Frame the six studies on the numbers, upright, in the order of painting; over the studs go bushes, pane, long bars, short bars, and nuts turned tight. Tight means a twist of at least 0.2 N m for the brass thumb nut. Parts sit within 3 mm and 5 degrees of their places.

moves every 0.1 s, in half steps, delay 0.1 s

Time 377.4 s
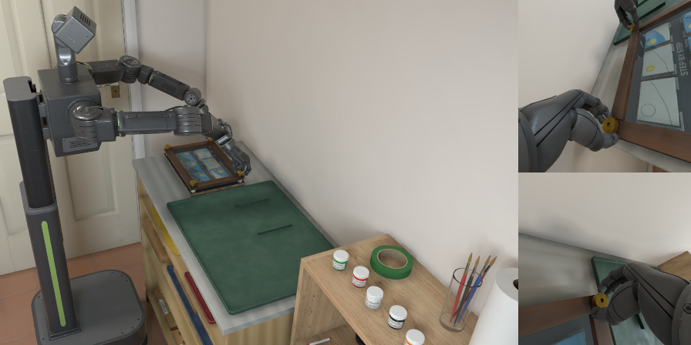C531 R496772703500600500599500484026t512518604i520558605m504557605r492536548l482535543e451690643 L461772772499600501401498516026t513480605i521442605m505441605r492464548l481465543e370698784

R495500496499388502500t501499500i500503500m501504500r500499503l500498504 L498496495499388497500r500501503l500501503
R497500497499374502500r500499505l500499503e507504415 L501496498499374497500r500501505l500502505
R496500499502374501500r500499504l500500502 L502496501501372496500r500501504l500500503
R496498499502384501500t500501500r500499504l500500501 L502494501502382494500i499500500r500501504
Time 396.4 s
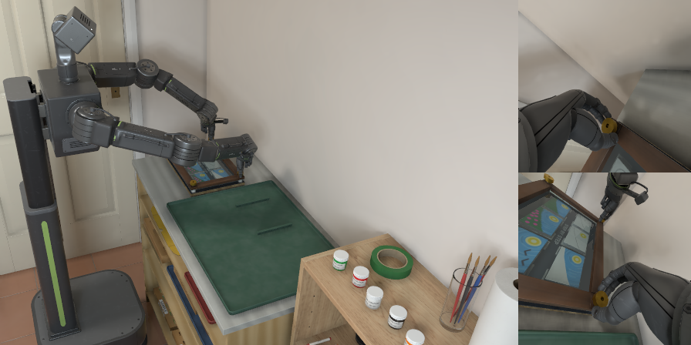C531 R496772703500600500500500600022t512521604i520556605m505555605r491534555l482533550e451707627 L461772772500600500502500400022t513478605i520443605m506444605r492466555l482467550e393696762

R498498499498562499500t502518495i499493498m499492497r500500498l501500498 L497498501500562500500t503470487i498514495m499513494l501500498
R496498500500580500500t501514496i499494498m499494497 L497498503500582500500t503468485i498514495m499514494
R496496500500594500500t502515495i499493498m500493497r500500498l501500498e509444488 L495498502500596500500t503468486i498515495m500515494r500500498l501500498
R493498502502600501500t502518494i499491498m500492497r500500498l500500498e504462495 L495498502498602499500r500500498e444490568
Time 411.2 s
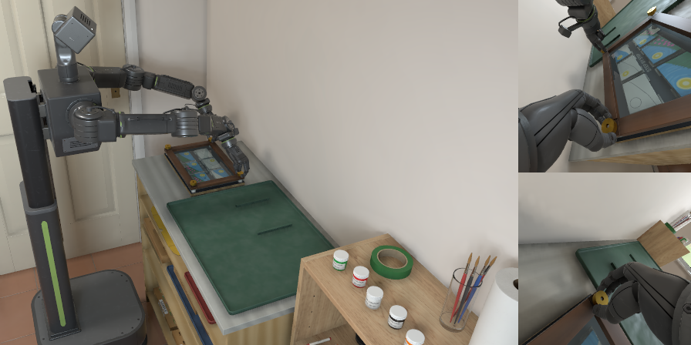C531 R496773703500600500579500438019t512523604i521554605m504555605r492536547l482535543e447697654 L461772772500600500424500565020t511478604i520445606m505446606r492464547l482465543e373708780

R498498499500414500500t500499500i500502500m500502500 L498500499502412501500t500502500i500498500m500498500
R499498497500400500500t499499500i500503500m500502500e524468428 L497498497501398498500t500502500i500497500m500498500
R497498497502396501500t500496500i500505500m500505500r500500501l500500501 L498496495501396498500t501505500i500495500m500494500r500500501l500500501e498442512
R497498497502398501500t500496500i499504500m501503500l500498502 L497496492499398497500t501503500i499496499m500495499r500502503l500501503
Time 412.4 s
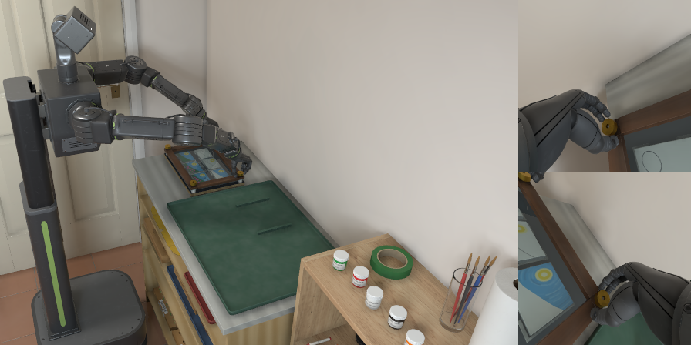C531 R496773703499600498559502581031t513517604i520561605m505561605r492534553l482533548e453692626 L461772772500600499440500420031t512482604i520439605m505439605r492466554l482467548e380701776

R499498497503408499500r500500502l500500501 L496500499502406501500l500500501e569486426
R500498494503404499500 L496498499502404501500l501501502e571482416
R498498495504408500500 L496496499500408500500e571482409
R494498500504432500500l500500501e490548548 L496496499500432500500l501500501
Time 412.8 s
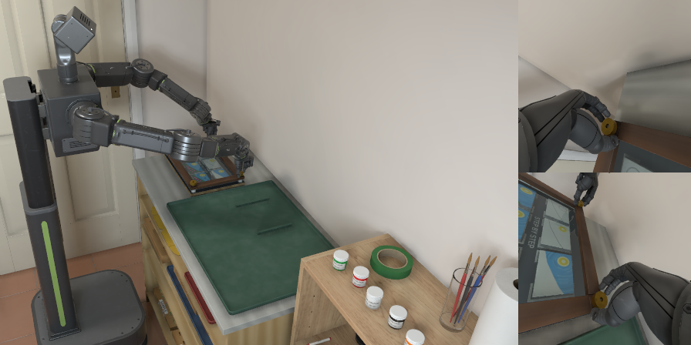C531 R497772703500600498514502599031t513517604i520561605m505561605r492534555l482533549e451706626 L461773772500600500486500401031t512482604i520439605m505439605r492466555l482467549e390698765

hold
L496496499
R496498500500494500500
Rl501499500
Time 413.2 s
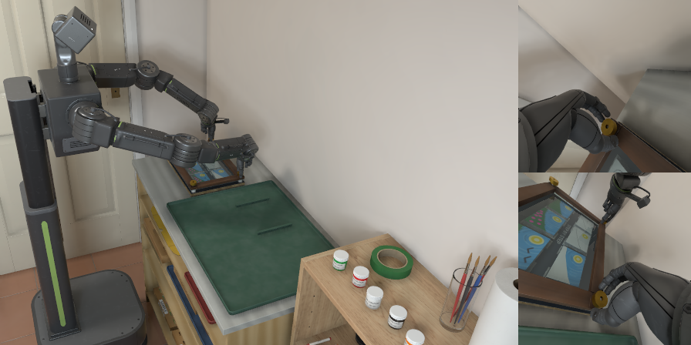C531 R496773703500600500491500600031t513517604i520561605m505561605r492534555l482533550e450709629 L461772772500600500509500400031t512482604i520439605m505439605r492466555l482467550e394697760

hold
hold
Li500499500
R496498499500504500500t500504500i500496500m500496500 L497498501500504500500t501495500i500503500m500504500
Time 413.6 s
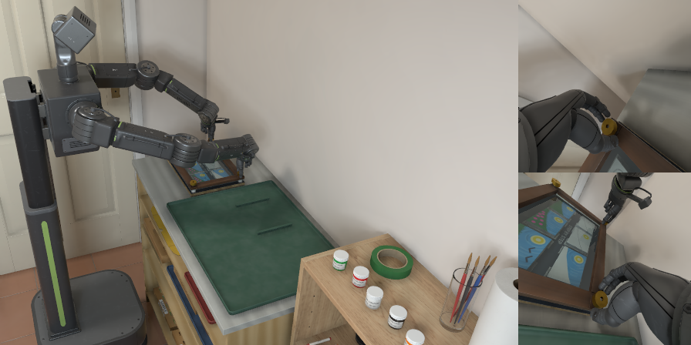C531 R496773703500600500490500600031t513517604i520561605m505561605r492534555l482532550e450709630 L461772772500600500509500400031t512482604i520439605m505439605r492466555l482467550e394697760

R496496499500508500500 L496498500500508500500
R496498500500514500500m500496500 L496498500500514500500m500504500
R496498500500518500500t500503500i500496500m500496500 L496498500500518500500t500501500i500503500m500504500
R496498500498528499500t500503500 L497498503500528500500i500503500
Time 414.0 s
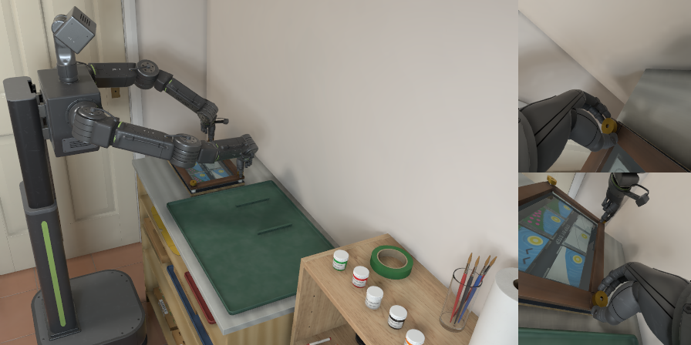C531 R496773703499600500495500600023t513521604i520557605m505556605r492534555l482532550e450709629 L461772772500600500505500400024t513479604i520442605m505443605r492466555l482467550e393697761

R498498499498542499500t500499500i500501500m500501500 L497498501500540500500i500503500
R498498499499562497500t501512497i499496499m500495498r500500499l500501499e507466471 L497498501500562500500t500497500i500499501e476476540
R496498499501580498500t503525491i498489496m500489495r500500497l500500498 L498498499500580500500t501483496i499505499m500506498r500500499l500500499
R494498500501594498500t504532486i498485495m500485494 L496498499500594500500t503472489i499511496m500512494r500500497l500500498
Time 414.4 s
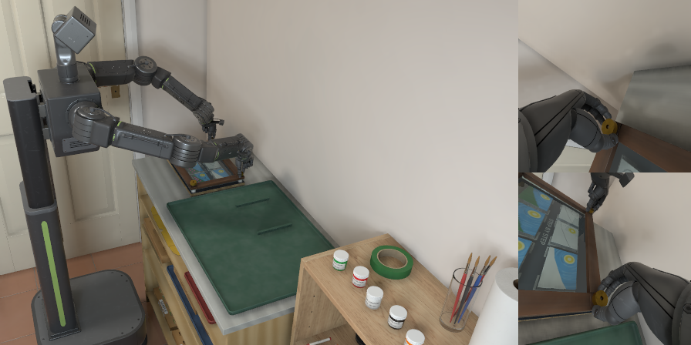C531 R497773703500600498525501597018t512524604i520555605m505553604r492534554l482533549e451704623 L461772772500600500475500403020t513478604i519444605m505446605r492466555l482467550e389693767

R494498500502602501500m499488494l501500498 L496498499498602499500t503468486i498515495m499515493
R493496502504604501500t505530486i498483494m499486494r500500498l501500498e505464510 L496498500498606499500t503469486i498514495m499516492l501500498e441494563
R495496502503612499500r500500498 L497498501498614499500r500500498l501500498
R497496503503624499500t506528488r500500498l500500498 L497498501498624499500t502471487m501514493r500500498
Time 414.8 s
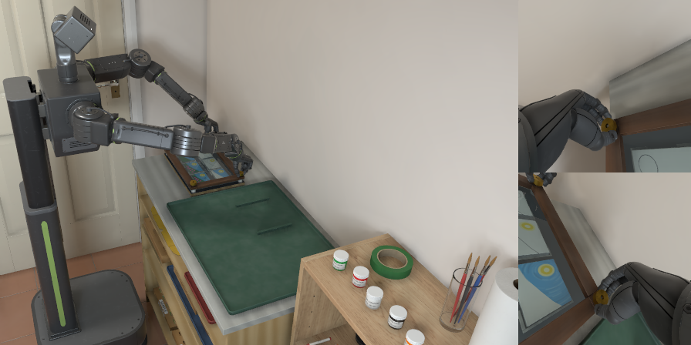C531 R496773702499600499572502570016t510526603i520555605m505553604r492534551l483533547e452697623 L461773772499600500427499431016t514475604i519445605m503447604r492466552l483467547e381691777

R497496503501624496500t507525490i498486496m500487495r500500498l500500498 L496498500498622499500t500474489i499512496m501512495r500500498l500500498e452508542
R497496503501614496500t507521493i498489497m500490496r500500498 L496498499499612497500t499477491i499510497m501510496r500500498l500500498
R497496501501602498500t507518494i498491497m500492497r500500498l500501498 L496498499499600497500t499481493i499509497m501509496r500500498
R497496501501596498500t506512497i499494498m500495498r500501498 L499498497500594496500t499484495i499508498m501508497r500500498l500500498e478536513
